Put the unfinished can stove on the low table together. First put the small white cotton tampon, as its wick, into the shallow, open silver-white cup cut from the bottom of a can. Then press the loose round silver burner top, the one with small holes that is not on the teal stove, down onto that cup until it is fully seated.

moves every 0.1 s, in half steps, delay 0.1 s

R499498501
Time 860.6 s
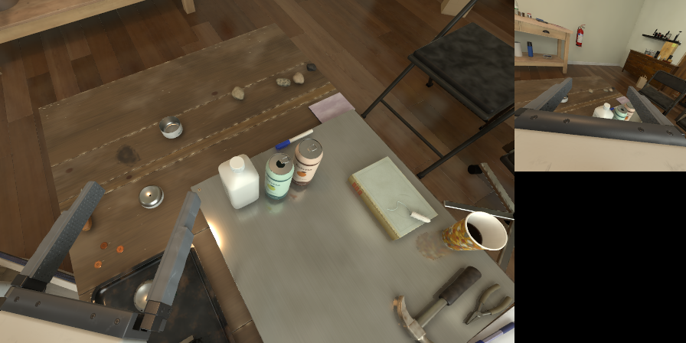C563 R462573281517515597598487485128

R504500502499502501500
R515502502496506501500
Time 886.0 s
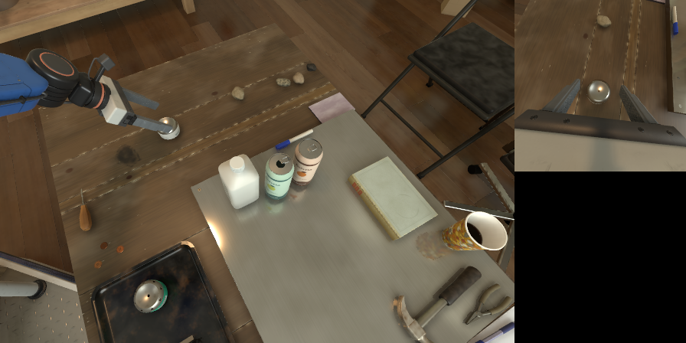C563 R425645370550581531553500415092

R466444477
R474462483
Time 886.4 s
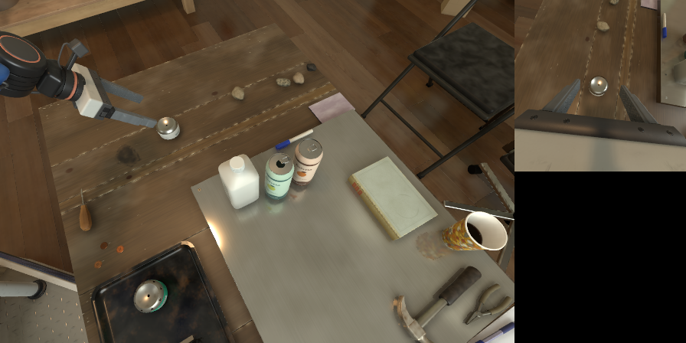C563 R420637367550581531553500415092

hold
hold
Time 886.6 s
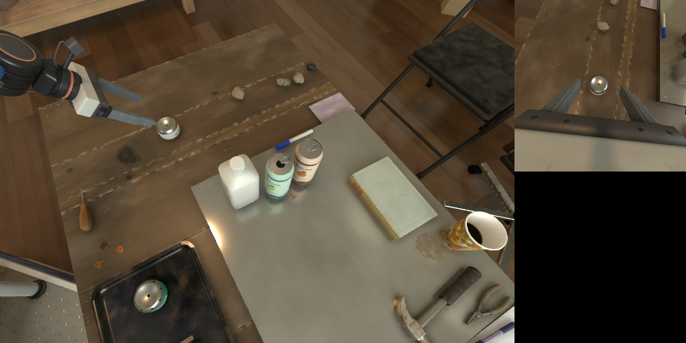C563 R419636367549581531553500415092

R500496500
hold
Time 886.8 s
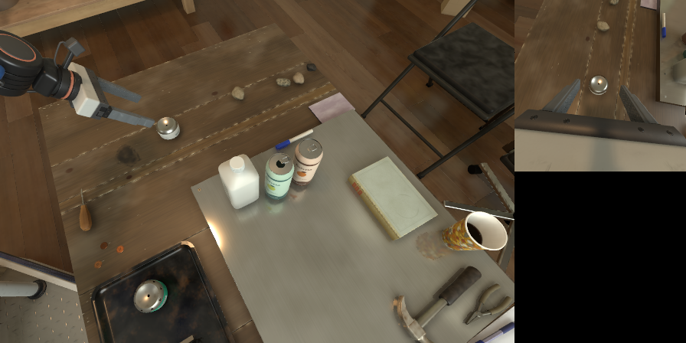C563 R420636367549581531553500415092

hold
hold
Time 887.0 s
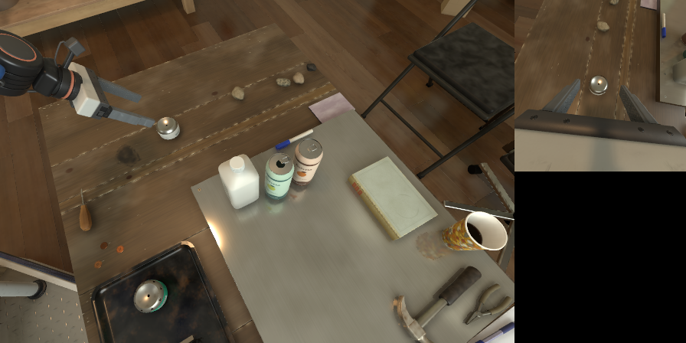C563 R420636367549581531553500415092

hold
hold
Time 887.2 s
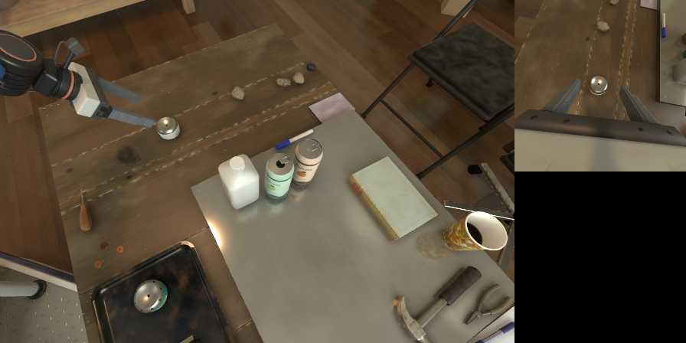C563 R420636367549581531553500415092

hold
hold
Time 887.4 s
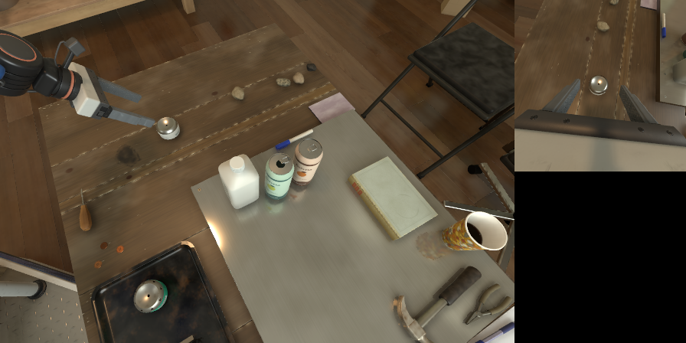C563 R420636367549581531553500415092

hold
hold
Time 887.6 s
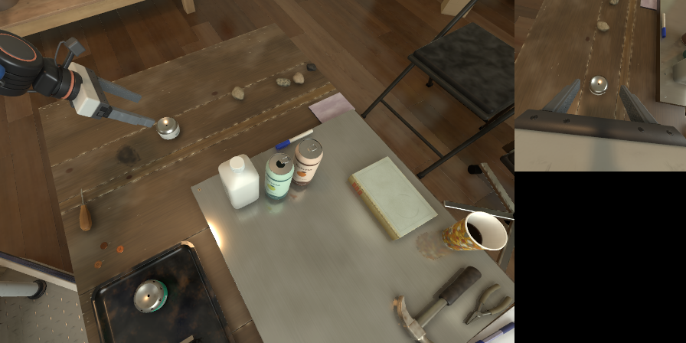C563 R420636367549581531553500415092

hold
hold
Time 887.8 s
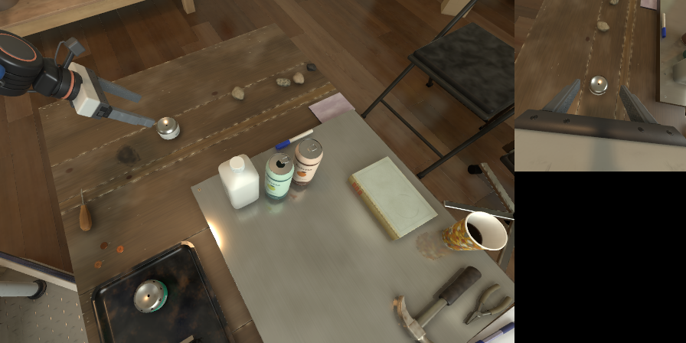C563 R420636367549581531553500415092

hold
hold
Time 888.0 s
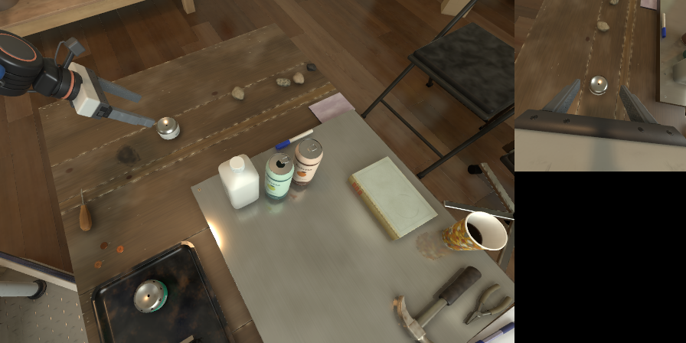C563 R420636367549581531553500415092

done
